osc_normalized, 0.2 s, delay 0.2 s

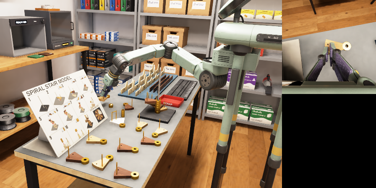R 825 173 91, 50 -3 -87, -8 -100 -1, 3. Base. Camera -26 1309 604, 44 -83 -34, -88 -48 4

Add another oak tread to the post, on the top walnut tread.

[-0.067, -0.216, 0.149, -0.001, 0.003, -0.045, 1.00, 0.000, 0.000, 0.000]
